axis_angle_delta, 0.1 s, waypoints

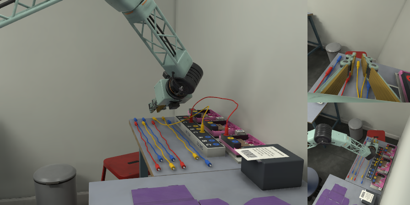R 818 681 61, -16 85 -50, 98 18 -1, 21. Base. Camera 550 -660 385, 19 96 -21, 98 -19 0

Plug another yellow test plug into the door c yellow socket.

position: 0.1 0.0 -0.6
base: 0.0 0.0 0.0
